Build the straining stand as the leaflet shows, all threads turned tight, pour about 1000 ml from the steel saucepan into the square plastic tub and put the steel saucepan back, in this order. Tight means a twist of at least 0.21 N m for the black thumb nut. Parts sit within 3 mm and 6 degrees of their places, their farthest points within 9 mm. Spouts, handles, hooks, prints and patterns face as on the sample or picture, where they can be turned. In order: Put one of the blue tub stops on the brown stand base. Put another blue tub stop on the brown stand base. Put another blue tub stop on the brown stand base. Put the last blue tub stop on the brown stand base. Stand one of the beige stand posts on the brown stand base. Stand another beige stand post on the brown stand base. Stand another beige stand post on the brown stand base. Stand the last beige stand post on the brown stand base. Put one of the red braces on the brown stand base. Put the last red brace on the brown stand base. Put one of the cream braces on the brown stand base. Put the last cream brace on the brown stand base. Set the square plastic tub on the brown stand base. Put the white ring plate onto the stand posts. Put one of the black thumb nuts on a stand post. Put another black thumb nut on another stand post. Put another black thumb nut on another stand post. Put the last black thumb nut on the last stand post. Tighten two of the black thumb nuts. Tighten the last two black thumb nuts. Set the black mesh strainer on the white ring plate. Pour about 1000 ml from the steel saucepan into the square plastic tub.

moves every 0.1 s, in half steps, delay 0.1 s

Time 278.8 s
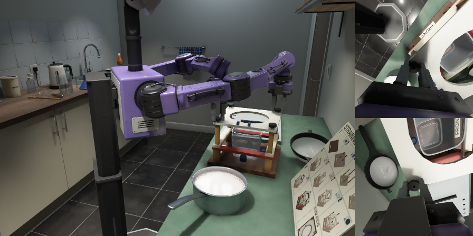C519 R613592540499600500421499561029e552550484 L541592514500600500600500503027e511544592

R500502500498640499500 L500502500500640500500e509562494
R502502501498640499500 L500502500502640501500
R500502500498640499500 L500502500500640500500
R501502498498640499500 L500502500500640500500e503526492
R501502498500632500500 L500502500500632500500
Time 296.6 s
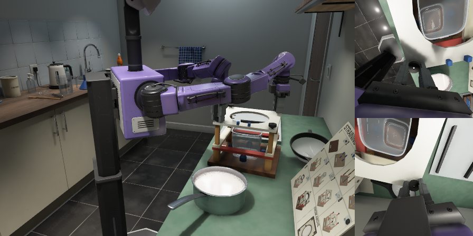C519 R613592540500600501508499600027e552553484 L541592514500600500557500418029e512555591

R500502500498596499500 L500502500500596500500
hold
hold
L500502500500504500500
hold
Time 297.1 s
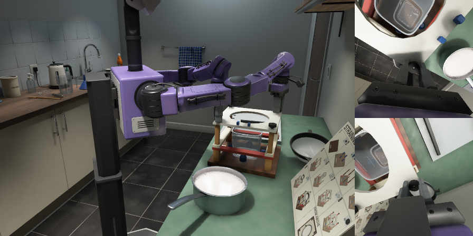C519 R613592540500600500564500577027e553554484 L541592514500600500500500400029e512558591

hold
R503502499500500500511 L500502500500500500510
L500502500500498500509
hold
hold
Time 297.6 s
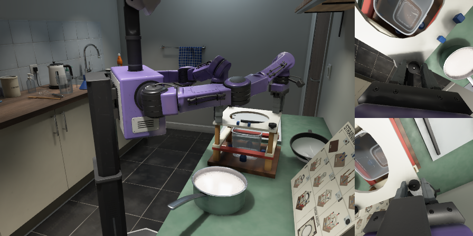C519 R613593540500600500565500576038e553554484 L541593514500600500498500400038e512559591

R497498501500476500500 L500498500500476500500
R497498501500434500500 L498498499500434500500
R500498500500394500500 L500498500500394500500e496452509
R500498500500370500500 L500498500500370500500
R500498500500362500500 L500498500500362500500e491442506
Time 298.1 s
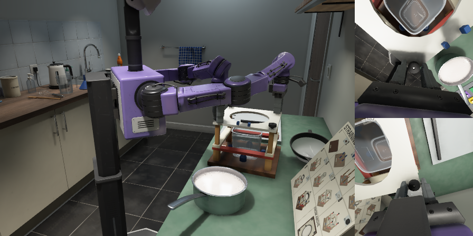C519 R613593540500600500541500591038e552553484 L541593514500600500526500404038e512554591

R499498502500360500500 L500498500500362500500
R500498500500360500500 L500498500500360500500e487444501
R500498500500362500500 L499500502500362500500
R500498500501362498500 L499500502499360502500e485446497
R500500500500360500500e498494499 L499500502500362500500
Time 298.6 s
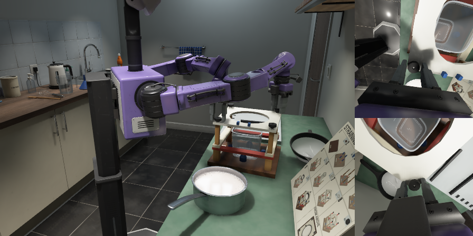C519 R613592540500600500447500585038e552550484 L541592514500600500595500468038e510542592

R498500499500360500500 L500498500500360500500
R500500500500360500500 L500498500500360500500e477446488
R499500502500360500500 L500498500500360500500
R500500500500360500500 L500500500500362500500e475452484
R499500502500360500500 L500500500500362500500
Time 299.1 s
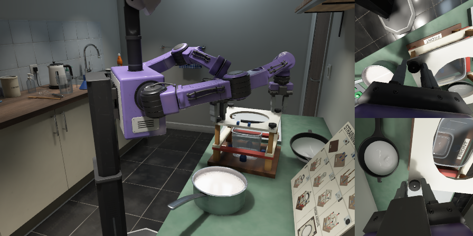C519 R613592540500600500400500503038e552548484 L541592514500600500578500562038e506530590

R500500500500360500500 L500500500500362500500e471454479
R498500499500362500500 L500500500498360499500e480468487
R500498500500362500500 L498500499498360499500e490486494
R500500500500384500500 L497500501500384500500
R500500500500426500500 L499498502500426500500
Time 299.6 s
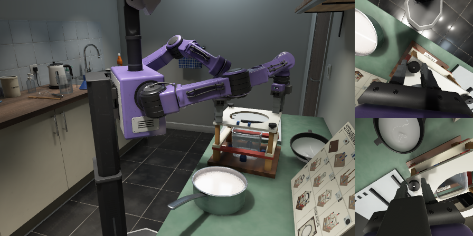C519 R613592540500600500443500418038e551546484 L541593514500600500491500600038e501522586

R500500500500466500500
L500500500
Le505506503
hold
R500500500500500500462 L500500500500500500462
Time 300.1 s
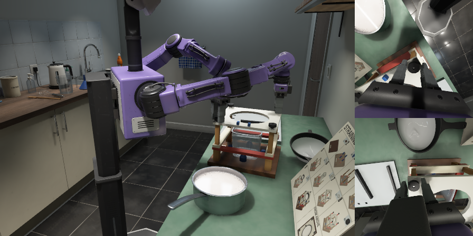C519 R613592540500600500473500404038e551546484 L541592514500600500460500592038e500521586

hold
hold
hold
R500500500500524500500 L500500500500524500500
R500500500500566500500 L500500500500566500500
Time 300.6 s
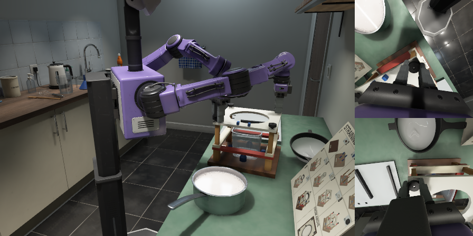C519 R613593540500600500472500404029e551546484 L541592514500600500460500592028e500522586

R500500500500608500500 L500502500500608500500e526540522
R499502502500630500500 L500502500499630502500
R499502502500638500500 L500502500499638502500e534558524
R499502502500638500500 L500502500500640500500
R500502500500640500500e504516498 L500502500500640500500e527558517
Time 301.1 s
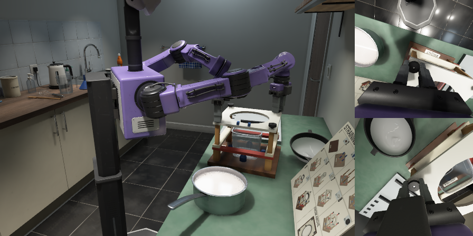C519 R613593540500600500414500450029e551547484 L541592514500600500535500594028e504528589

R500502500500640500500 L500502500500640500500
R502502501500640500500 L500502500500638500500e523562512
R502502501500640500500 L500502500500638500500
R502502501501640498500 L500502500500640500500e517564506
R500502500501640498500 L500502500500640500500
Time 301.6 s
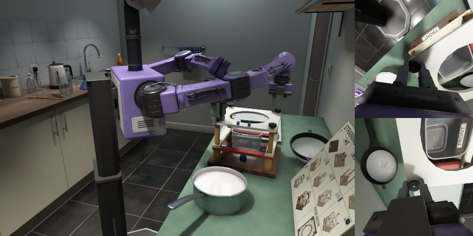C519 R613593540499600500410500545029e552549484 L541593514500600500597500523028e509540592

R500502500501640498500 L500502500500640500500e514562497
R501502498500640500500 L502502501500640500500
R503502499500640500500 L502502501500640500500e510564492
R503502499500640500500 L500502500500640500500
R502502501498640499500 L500502500500638500500
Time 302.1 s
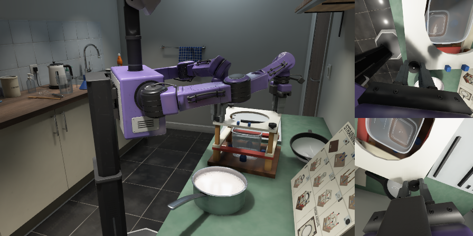C519 R613593540500600501488499599029e552552484 L541593514500600500572500431027e512552592

R502502501498640499500 L500502500500638500500e502530494
R500502500498616499500 L500502500500616500500e500510500
R500502500500574500500 L500502500500574500500
hold
hold
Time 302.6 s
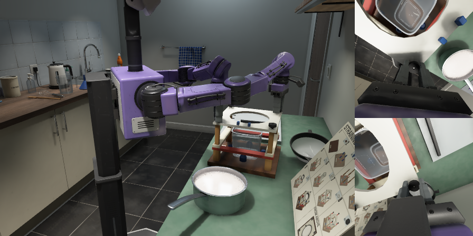C519 R613593540500600500563500578029e552554484 L541593514500600500501500400027e512558591

R501502498500502500500
hold
R501502498500500500510 L500502500500500500511
R500502500500500500509
hold
hold
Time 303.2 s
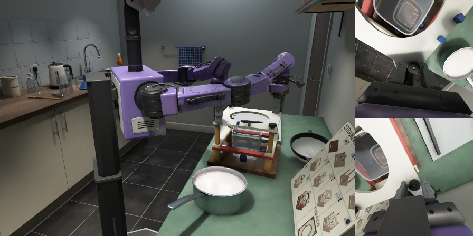C519 R613593540500600500565500576038e553554484 L541593514500600500499500400038e512558591

R499498502500492500500 L499498502500492500500
R499498502500456500500 L499498502500456500500
R500498500500414500500 L500498500500414500500e498460503
R500498500500380500500 L500498500500380500500e496450507
R500498500500364500500 L500498500500366500500
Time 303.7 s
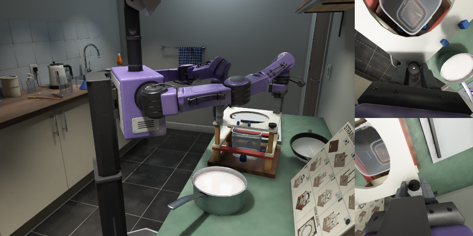C519 R613593540500600500549500587038e552553484 L541593514500600500518500402038e512555592

R500498500500360500500e500492500 L500498500500362500500e491444503
R500498500500360500500 L500498500500360500500
R500498500500360500500 L500498500499360502500e487444499
R500500500500360500500 L500500500500360500500
R500500500500360500500 L500500500500360500500e482446495
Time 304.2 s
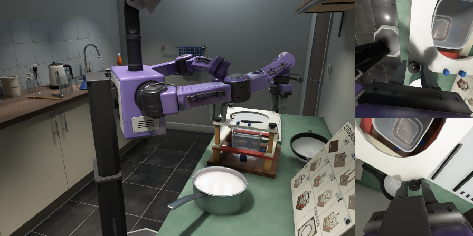C519 R613593540500600500465500594038e552551484 L541593514500600500587500450038e510543592

R500498500500360500500 L499500502500360500500
R500498500500362500500 L499498502500362500500e479450491
R500500500500360500500 L499498502500362500500
R500500500500360500500 L500500500500362500500e475450484
R500500500502360501500 L500500500500360500500
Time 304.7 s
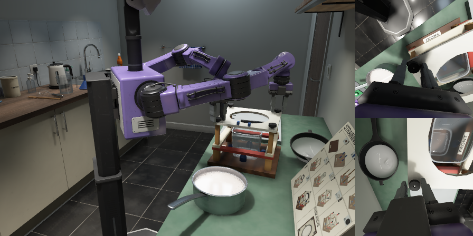C519 R613593540500600500401500512038e552549484 L541593514500600501584500554038e506531590

R498500499502362501500 L498500499498360499500e471452479
R500498500500362500500 L498498499498360499500e478466486
R499498502500360500500 L500498500498362499500e487480491
R499498502500366500500 L500498500500368500500e495494497
R500502500500404500500 L502500501500404500500
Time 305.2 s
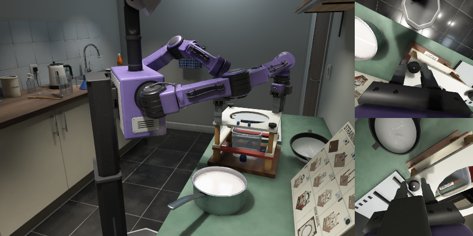C519 R613592540500600500435500424038e551546484 L541592514500600500501500600038e501523587

R500500500500448500500
hold
R500498500500496500500
hold
R499500502500500500462 L499500502500500500462
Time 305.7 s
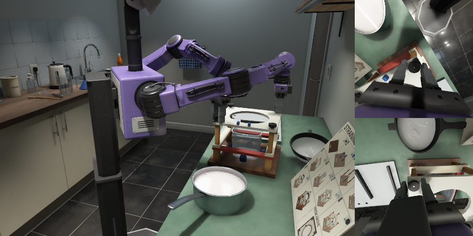C519 R613592540500600500472500404038e551546484 L541593514500600500460500592038e501522586

hold
hold
hold
R500500500500508500500 L500500500500508500500
R500502500500544500500 L500500500500544500500e514520511
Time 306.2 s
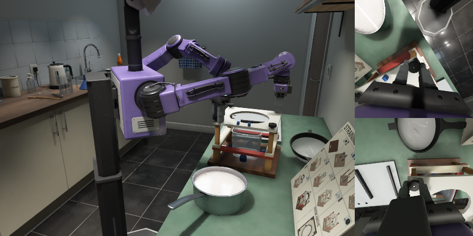C519 R613592540500600500472500404028e551546484 L541593514500600500460500592029e501522586

R500502500500588500500 L498502499500588500500
R500502500500622500500 L500502500499622502500e530548524
R500502500500636500500 L500502500499636502500e531554522
R500502500500638500500 L500502500499638502500
R500502500500640500500 L500502500500640500500e528560516
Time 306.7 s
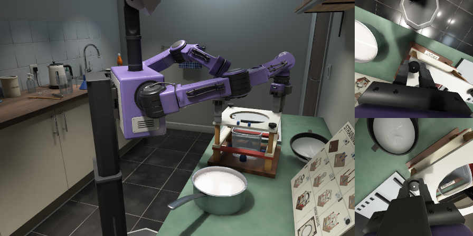C519 R613592540500600500425500434028e551547484 L541593514500600500516500599029e504528589

R500502500501640498500 L500502500500640500500
R500502500501640498500 L500502500500640500500e524564511
R502502501500640500500 L500502500500640500500
R502502501500640500500e503518499 L500502500500640500500e518564505
R502502501500640500500 L500502500500640500500
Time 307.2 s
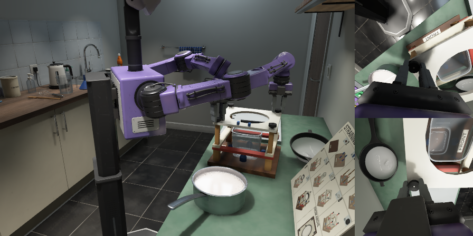C519 R613593540500600500407500536027e552548484 L541593514500600500595500532029e509540592

R502502501500642500500 L500502500500640500500e513562499
R503502499500642500500 L500502500500642500500
R503502499500644500500 L500502500500642500500e508562495
R503502499500644500500 L500502500500642500500e506562490
R503502499500638500500 L500502500501634498500
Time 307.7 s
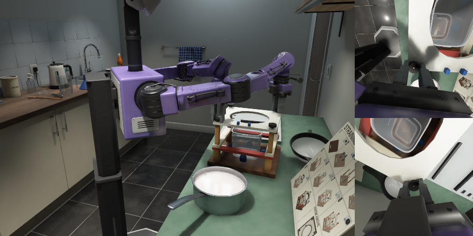C519 R613593540500600500477500597027e552552484 L541593514500600500579500438027e512552592

R501502498500602500500 L500502500500598500500
L500502500500556500500
hold
L500502500500508500500
hold
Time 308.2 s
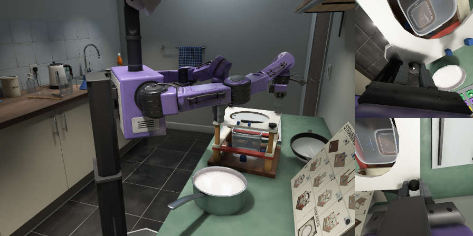C519 R613593540500600500530500595029e552553484 L541593514500600500538500407028e512558590

R501502498
R501502498500502500513
hold
hold
hold
R499484502
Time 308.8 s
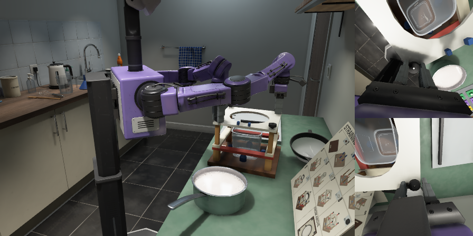C519 R613593540500600500531500595042e552553484 L541593514500600500537500407028e512559591

R499458502
R495438492500494500500 L498502499500502500514
R489434476500488500500
R478452453500476500500 L498486499
R468474432500466500500 L500458500
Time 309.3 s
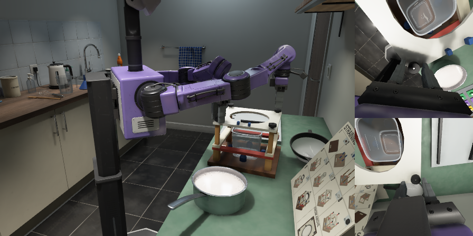C519 R613585539500600500529500596042e552549484 L541593514500600500537500407042e512559590

R460490415500458500503 L503438507500494500500
R455500407500454500500 L509436520500482500500
R454502406500454500500 L516452534500470500500
R452502408499452502500 L522472547500460500500
R454502409499452502500 L525490554500456500500
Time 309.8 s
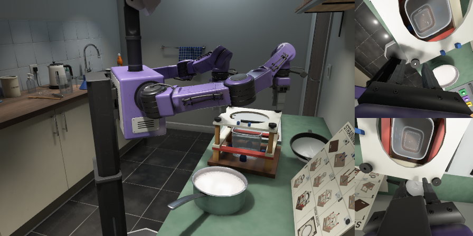C519 R604582521501600501499500600045e550548463 L543583517500600500546500411042e512550592

R455502407499452502500 L525498557500454500500
R454502406499452502500 L526500555500454500500
R454502406499452502500 L525500554502454501500
R454500409499454502500 L526500555502452501500
R458502414499458502500 L526502555500452500500
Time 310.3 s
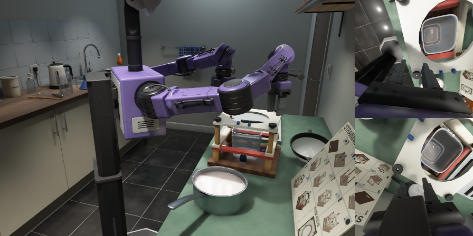C519 R595582502500600500466500594045e542549443 L548582529500600500572500431042e511546601

R468502432500466500500 L528500556500452500500e493494541
R479502458e477508469 L526500555500454500500
Re491508487 L525502557500454500500
L525502557500454500500
L525502557500452500500
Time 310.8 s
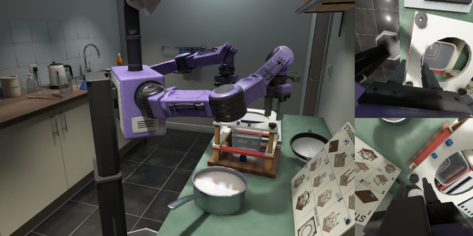C519 R590583491500600500449500586045e535550432 L553582540500600500591500458042e509544609

L526500555500452500500
L525500554500454500500
L526500555500454500500
L526500555500454500500e490492527
L526500555500452500500e491496525
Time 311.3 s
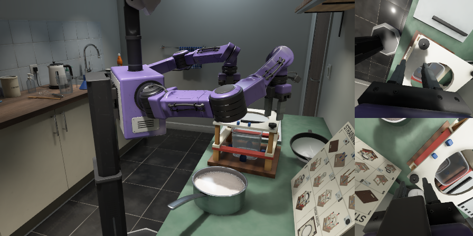C519 R590583491500600500449500586045e535550432 L559582551500600500600500491042e507541616

L525502554500454500500
L525502554502454501500
L521500545500462500500
hold
L504500512500490500500
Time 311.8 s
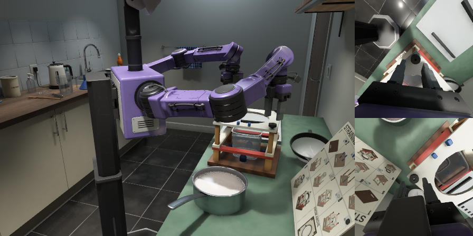C519 R590583491500600500449500586045e535550432 L563583561500600500598500520042e505539620

hold
hold
hold
R499518502 L502518501
R501536503 L501536503
R499550502 L501550503
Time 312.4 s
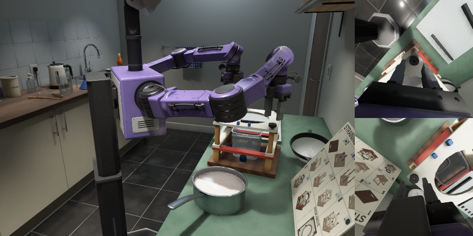C519 R590583491500600500449500586045e535550432 L564583563500600500597500524042e504539621

R502550501 L499550502e505530510
R500536500 L500536500
hold
hold
hold
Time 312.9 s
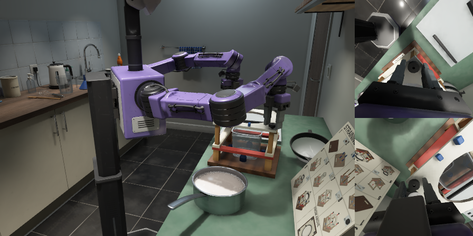C519 R590592491500600500449500586045e534553431 L564592563500600500597500524042e505544623

R498500499500500500460 L498500499500500500460
R500500500500500500460 L500500500500500500460
R500500500500500500463 L500500500500500500472
hold
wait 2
R500500500500540500500 L500500500500538500500
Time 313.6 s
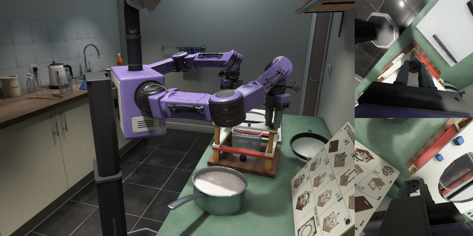C519 R590592491500600500449500586029e534554431 L564592563500600500597500524027e505544623

R500502500500582500500 L500502500500578500500e506530502
R500502500500618500500 L500502500500612500500
R500502500502628501500 L500502500500622500500e510552499
R500502500502630501500 L500502500500624500500
R500502500502630501500 L500502500500624500500
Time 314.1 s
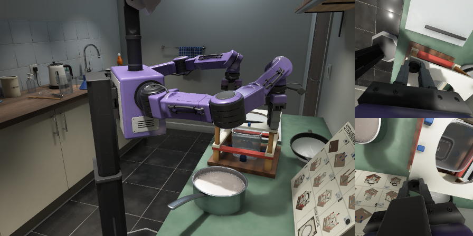C519 R590592491500600500509500600029e534555431 L564592563500600500594500466027e506549623

R500502500500632500500e505516503 L500502500500624500500e505548496
R500502500500632500500 L500502500500624500500
R500502500500632500500 L500502500500626500500e508554491
R500502500500632500500 L500502500500626500500
R500502500500632500500e502510501 L500502500500626500500e503536492
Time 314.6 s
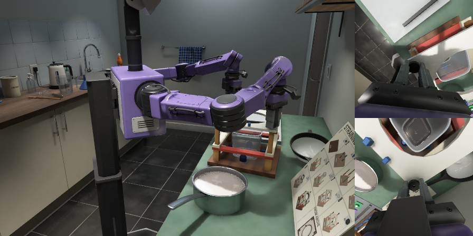C519 R590592491500600500585500553029e535557431 L564592563500600500534500406027e508558622

R500502500500632500500e503518502 L500502500500624500500e502518494
R500502500500632500500 L500502500500624500500e498510499
R500502500500632500500e502516504 L500502500500624500500e499502502
R500502500501630498500e502510501 L500502500500624500500e499500502
R500502500501630498500e499506497 L500502500500624500500e499496502
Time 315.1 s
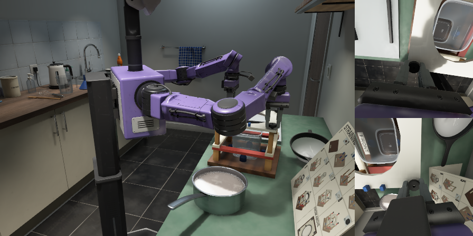C519 R590592491500600500593500463029e536560432 L564592563500600500448500414027e508563620

R500502500500630500500 L500502500500624500500
R500502500500626500500e503524507 L500502500500618500500
R500502500500590500500 L500502500500586500500
R500502500500550500500
hold
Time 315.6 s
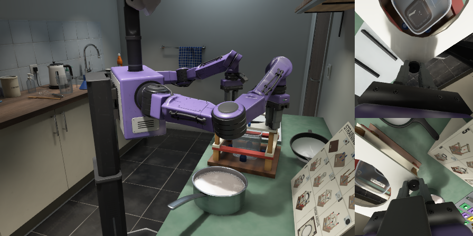C519 R590592491500600500536500407029e536563433 L564592563500600500403500475027e508565620

L500502500500504500500
hold
hold
hold
R500502500500500500510 L500502500500498500511
R500502500500500500509
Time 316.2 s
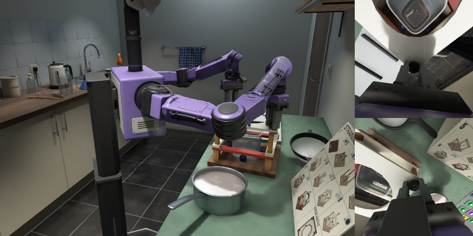C519 R590592491500600500532500405029e536564433 L564592563500600500402500480027e508566619

hold
L500500500500500500500
R500500500500476500500 L500498500500476500500
R500498500500434500500 L500498500500434500500
R500498500500394500500 L500498500500394500500
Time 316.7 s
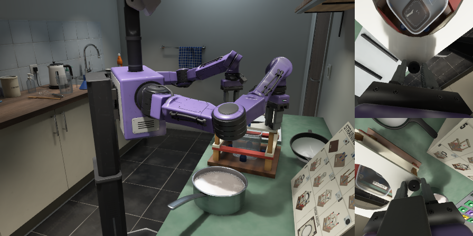C519 R590592491500600500532500405038e536564433 L564592563500600500402500479038e508566619

R500498500500370500500 L499498502500370500500e496448514
R500498500500362500500e497486498 L499498502500362500500
R500498500500360500500 L499498502498360499500
R500500500501360498500 L500500500498360499500e491452511
R500500500501362498500 L500498500498360499500
